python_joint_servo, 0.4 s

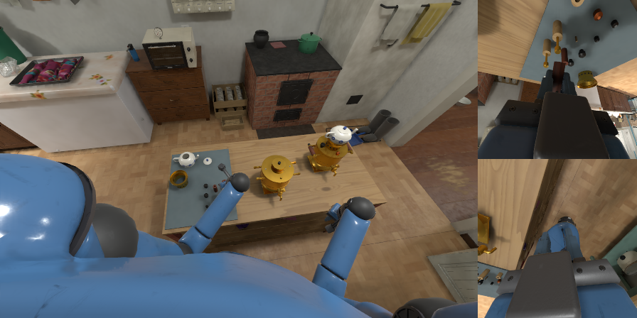R joints 19 -6 114 0 -103 13, 392 -327 170, 8 -3 -100, -53 -85 -1, 32. L joints -23 -4 106 -28 -95 -118, 445 175 163, 27 40 -88, -70 71 10, 21. Torso joints 830. Base. Head 14 56. Camera 99 17 945, 55 14 -83, 25 -97 0
right.servo_j([0.336, -0.106, 1.991, -0.008, -1.800, 0.226])
right.gripper.move(0.032)
left.servo_j([-0.401, -0.067, 1.845, -0.495, -1.659, -2.059])
left.gripper.move(0.021)
torso.move(0.830)
base.move(0.000, 0.000, 0.000)
head.move(0.251, 0.971)

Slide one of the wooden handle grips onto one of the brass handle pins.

right.servo_j([0.083, -0.105, 1.974, 0.066, -1.831, 0.625])
left.servo_j([-0.315, 0.108, 1.759, -0.238, -1.829, -2.244])
left.gripper.move(0.000)
